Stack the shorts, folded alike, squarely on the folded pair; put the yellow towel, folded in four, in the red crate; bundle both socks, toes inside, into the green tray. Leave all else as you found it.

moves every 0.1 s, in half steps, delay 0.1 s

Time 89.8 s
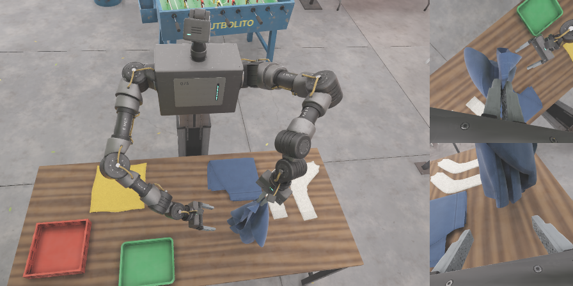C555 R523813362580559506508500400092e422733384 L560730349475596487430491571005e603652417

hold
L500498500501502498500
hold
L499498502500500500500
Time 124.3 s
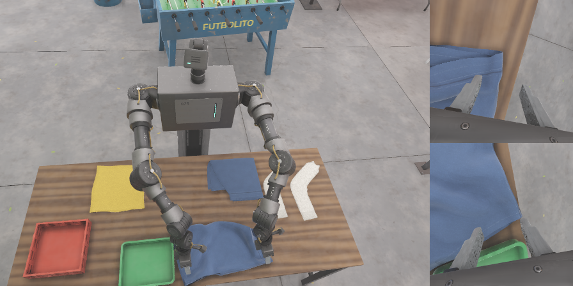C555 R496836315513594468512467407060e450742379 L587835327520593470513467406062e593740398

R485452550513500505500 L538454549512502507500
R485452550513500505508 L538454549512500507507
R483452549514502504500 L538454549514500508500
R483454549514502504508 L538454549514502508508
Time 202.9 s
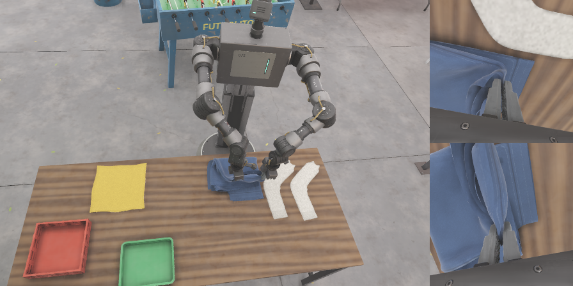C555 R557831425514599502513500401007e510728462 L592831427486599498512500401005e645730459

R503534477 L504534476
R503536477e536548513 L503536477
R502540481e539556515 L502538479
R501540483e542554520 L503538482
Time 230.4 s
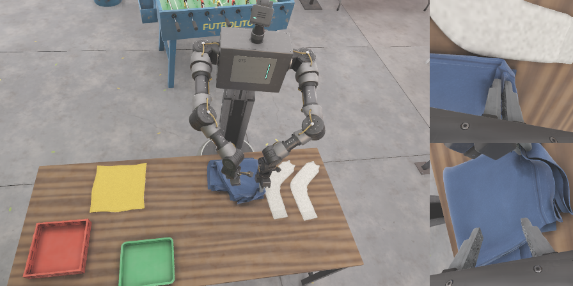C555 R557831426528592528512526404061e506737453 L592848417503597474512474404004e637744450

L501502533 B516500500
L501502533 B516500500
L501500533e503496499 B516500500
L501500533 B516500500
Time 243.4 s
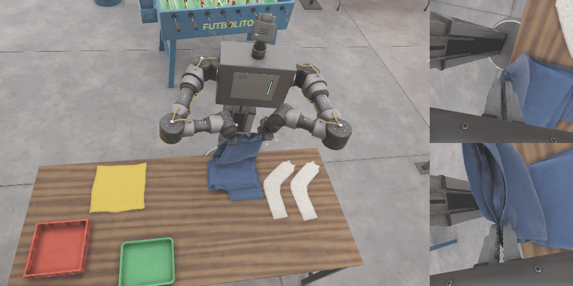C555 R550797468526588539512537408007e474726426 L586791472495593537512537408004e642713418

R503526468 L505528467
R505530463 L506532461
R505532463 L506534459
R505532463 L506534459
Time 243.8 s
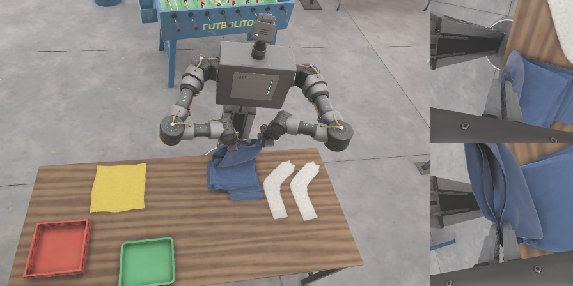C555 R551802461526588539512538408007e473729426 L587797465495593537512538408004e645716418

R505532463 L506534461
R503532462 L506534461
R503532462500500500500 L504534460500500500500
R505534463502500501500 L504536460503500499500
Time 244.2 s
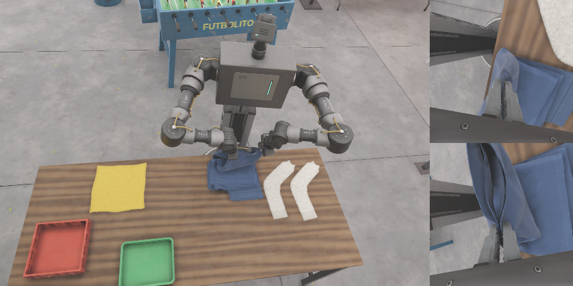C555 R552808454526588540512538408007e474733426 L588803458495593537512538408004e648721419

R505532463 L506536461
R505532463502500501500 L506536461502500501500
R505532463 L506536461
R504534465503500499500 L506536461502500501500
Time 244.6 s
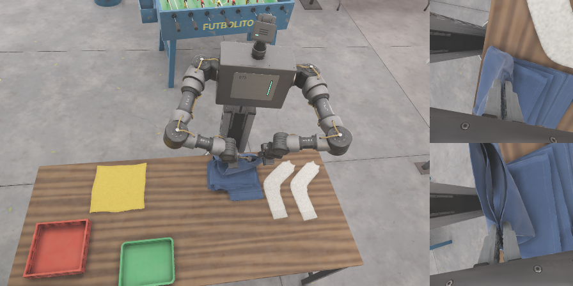C555 R553816445525588541512539409007e477736426 L589812448495592539512540409004e650725419

R504532465 L505536463
R504534465 L505536463
R504534465502500501500e526506496 L505536463502500501500
R504534465 L505538463
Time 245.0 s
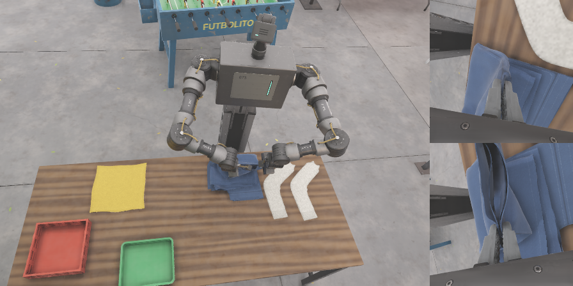C555 R554824437526587542512541409007e481739426 L590820440495591540511541409004e649730419

R505534463502500501500 L504540465503500499500e484514502
R506536466 L505538463e482512501
R504536465502502501500 L505538463502500501500e481516498
R503536467504502502500 L504540465502500501500
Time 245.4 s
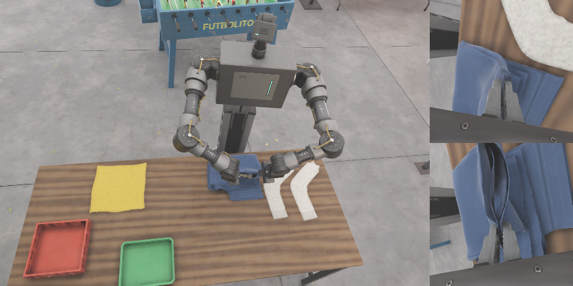C555 R555831430526586544512542410007e488741425 L591828432495590542511543410004e646733419

R503534467 L504538465
R503534467502500501500 L504538465502500501500
R504534465 L504538465
R506534466502500501500 L505538467503500499500
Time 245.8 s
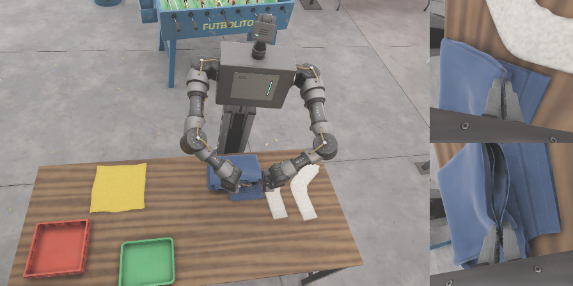C555 R556838424525585546511544411007e496745425 L592836426494590544511544411004e641738419

R504532469 L504536469
R503524477 L503528477
R502514486500500500500 L503518484
R501506494
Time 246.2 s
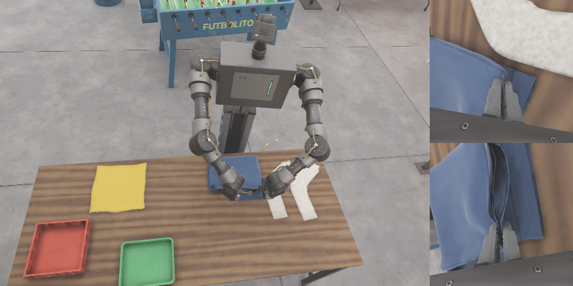C555 R557845417525585547511545412007e507748426 L593843419494589545511546412004e634742420

hold
R500500500
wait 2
L500500500
R500502500 L499502497
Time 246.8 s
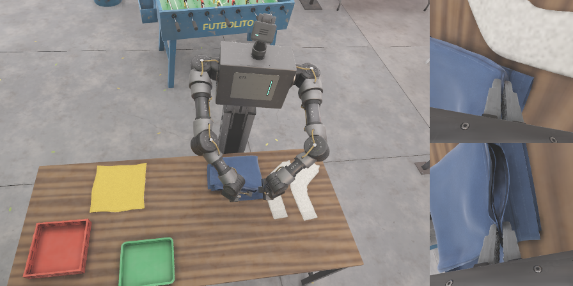C555 R557845416525585547511545412007e509749426 L593844418494589545511545411004e634743420

R499506497 L499506497
R500512496502500501500 L500512496502500501500
R501516492 L499518491
R502514490502500501500 L499518491502500501500
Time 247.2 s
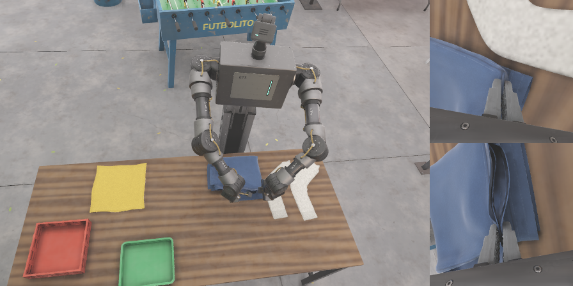C555 R557846416525585547511546412007e511750426 L593845418494589545511546412004e632744420

R501512492 L499514493
R500508496 L500508496
hold
hold
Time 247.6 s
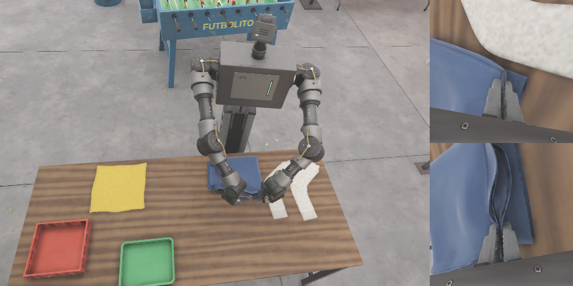C555 R557849414525584548511547412007e516752428 L593848416494588546511547412004e629746421

hold
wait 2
L501502498
hold
hold
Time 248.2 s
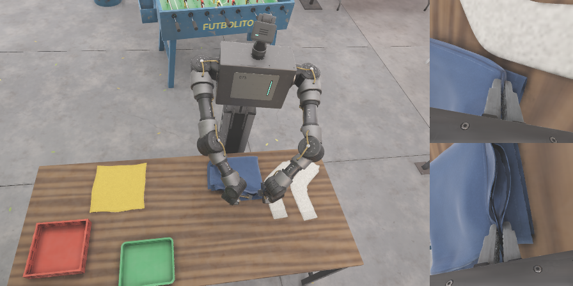C555 R557849414525584548511546412007e516752428 L593849416494589546511546412004e629747421

L500500500501500498500
hold
R500500500501500498503 L500500500500500500510
R501500498 L502500496500500500505
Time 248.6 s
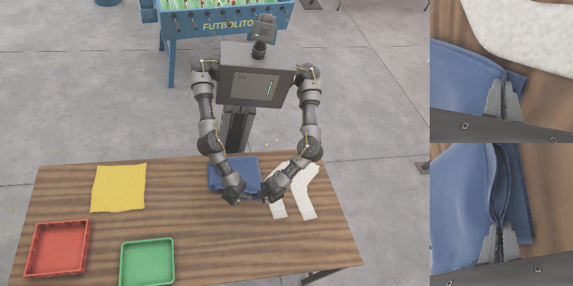C555 R557849414525584548511546412007e516752428 L593849416494588546511547412004e628747421

R501498494502500501513 L501498494500500500514
R501496492 L501498492
R501496492500500500510 L501496492500500500519
R501498494 L501496494
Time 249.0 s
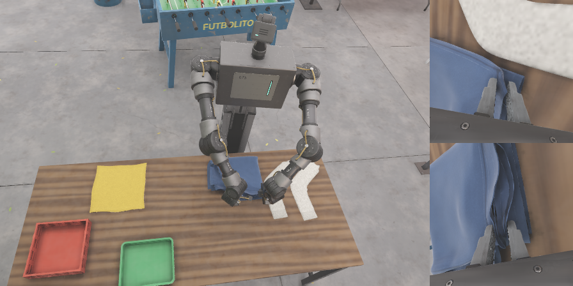C555 R557849413525584548511547413027e518752428 L593848414494588546511547412024e627747421

R501498494500500500509 L499498493500500500508
R501498492 L501498492
R503498493 L501498494
R502498496 L502498496
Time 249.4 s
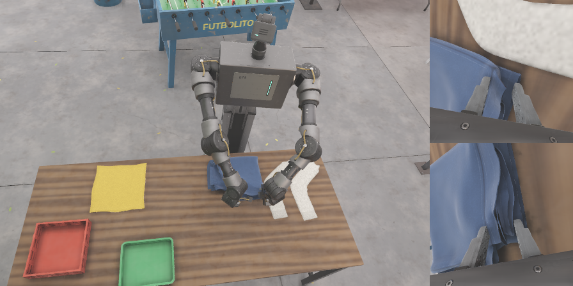C555 R558848411525584548511547413040e521752429 L593848413494588546511547412036e626746421

hold
hold
R500500500
hold
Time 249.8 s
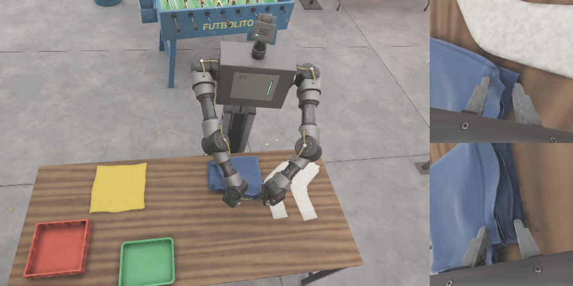C555 R558848411525584548511547413040e521752429 L593848413494588546511547412036e626746421

R502498501500500500503 L500498500500500500503
R502490496 L500492496
R500480489498500499506 L500484489500500500509
R497462481497498501500 L502468481
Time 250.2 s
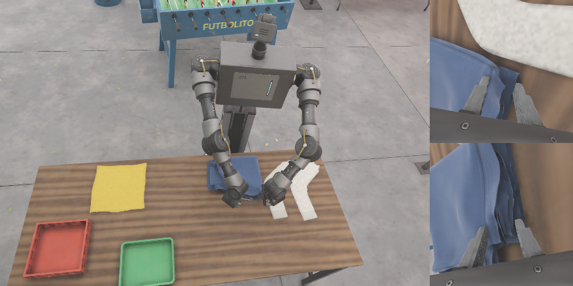C555 R558847410525584548511547413043e521752429 L593847412494588547511547412039e626746421

R492448479495498502500 L503456477
R482444492487498505500 L500452489492500499500
R468444504479496508503 L498452504484500497504
R462440508474494511500 L495450513479500498500e567448491
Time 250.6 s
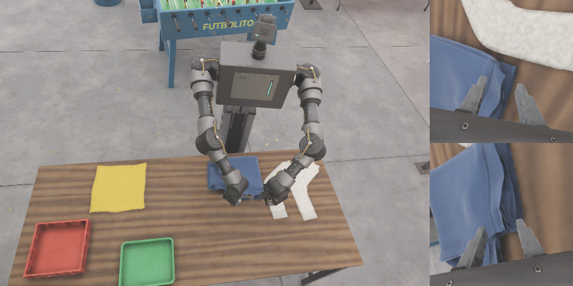C555 R555837407522588543511541409049e514744425 L594838409495590543512543411049e628740419

R462440512474494511500 L493450517477500497500
R460444518476496510500 L494450515477500499500
R455448524479496508500e420450503 L496450516478500500500
R450454531481498509500 L492450518481500498500
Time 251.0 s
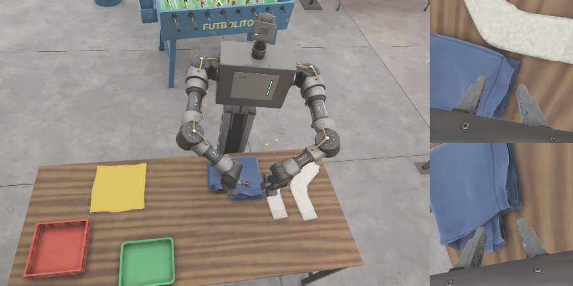C555 R547825410514596525512524404049e493733423 L593827412496596527512527405049e640730418

R448456536481498509500 L485450524482500497500
R444456539483498510500 L479450528480500496500
R443456541482498512500 L479450530479500498500
R447458538483498510500 L482450527481500498500
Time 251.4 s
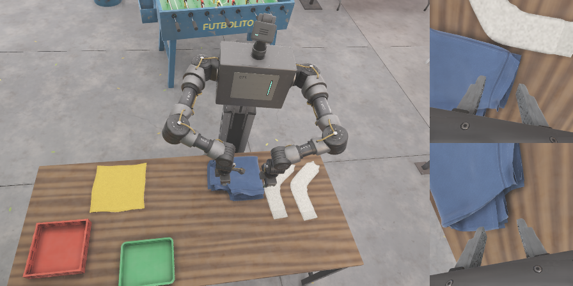C555 R537816416508599513512512401049e478724424 L590818416498599515513515402049e644722418

R451460533485498509500e467448512 L485454524484500497500
R463470526488498508500e484448506 L490466519488500497500e480466500
R475482518493498506500e494460504 L493478512492500499500
R490492509 L496490505
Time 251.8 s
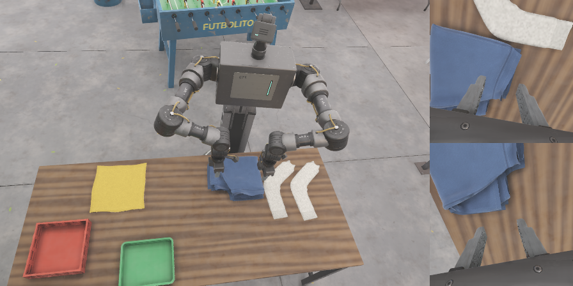C555 R527808423501600501513501401049e471714427 L586809421500600502513502401049e642715418

R497498503
hold
hold
R501504507500504500500
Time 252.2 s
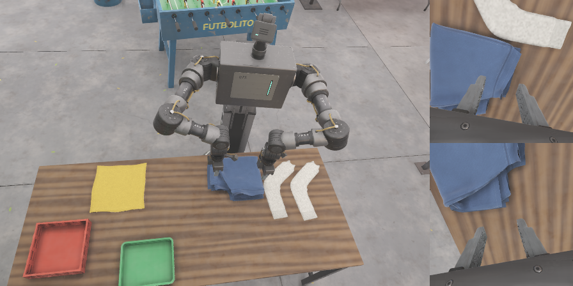C555 R525807424500600500513500401049e470712427 L586807422500600500513500401049e641713418

R502508516499508497496
R505516528498512495500
R507524540499518493492
R508528547499520491500
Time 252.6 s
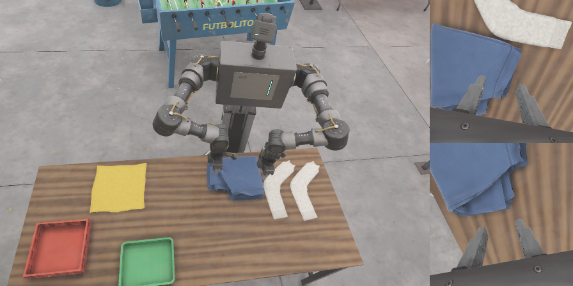C555 R526810428503600499506499400041e470714427 L586807422500600500513500401049e641713418

R507528549500522489496
R507530549500522489500
R507530549499522491496
R507528549498522490500
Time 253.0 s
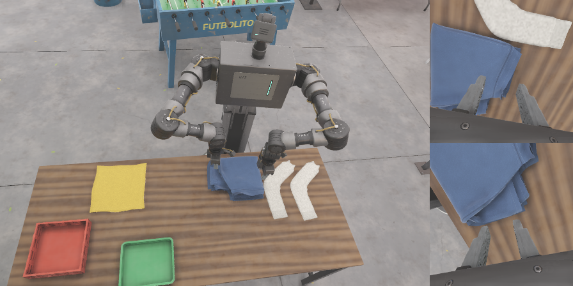C555 R527816439510600498490499401033e467722428 L586807422500600500513500401049e641713418

R508528547498522490496
R507530549499522491500
R507530549499520491496e502544505
R508532547499520491500e504546506
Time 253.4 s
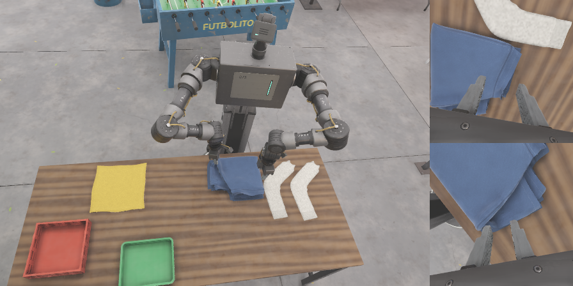C555 R529822449516599495474499403025e466731429 L586807422500600500513500401049e641713418

R510536543499520491497e505552509
R511544540499520493500e508564512
R511554535498520495500e509570515
R511560526498516495500e499570523
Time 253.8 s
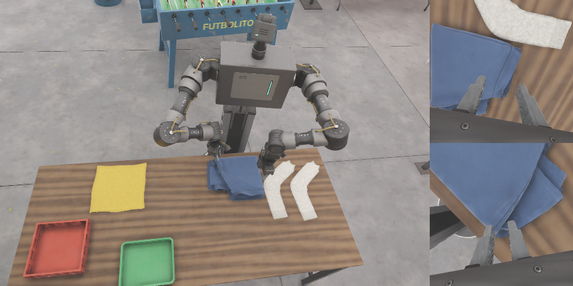C555 R531831458520598491460500408022e467742431 L586807422500600500513500401049e641713418

R508564521497510497500e487570529
R503562514499506497500e478566541
R499558508e473556543
R498546504500500500500
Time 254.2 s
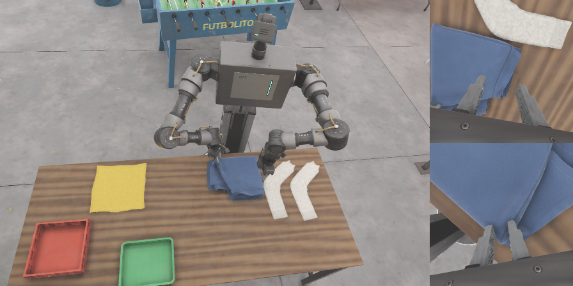C555 R533844462521597489453500412022e466757437 L586807422500600500513500401049e641713418

R499530502500500500497
R502514501
hold
hold
